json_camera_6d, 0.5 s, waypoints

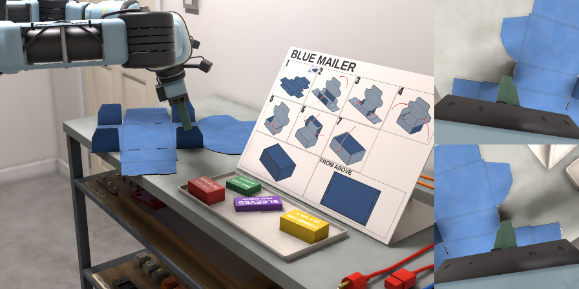R -73 -49 1328, 25 88 40, 13 38 -92, 0. L -107 -134 1564, 25 91 33, 13 31 -94, 0. Base. Camera 486, 0 -94 -35
{"right": {"position": [-0.073, -0.049, 1.328], "rotation": [0.960, -0.279, 0.016, 0.125, 0.379, -0.917], "gripper": 0.000}, "left": {"position": [-0.107, -0.134, 1.564], "rotation": [0.960, -0.279, 0.039, 0.128, 0.310, -0.942], "gripper": 0.000}, "base": [0.000, 0.000, 0.000]}

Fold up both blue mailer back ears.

{"right": {"position": [-0.079, -0.042, 1.384], "rotation": [0.965, -0.260, -0.025, 0.121, 0.528, -0.841], "gripper": 0.000}, "left": {"position": [-0.102, -0.092, 1.521], "rotation": [0.954, -0.288, 0.082, 0.128, 0.143, -0.981], "gripper": 0.000}, "base": [0.000, 0.000, 0.000]}
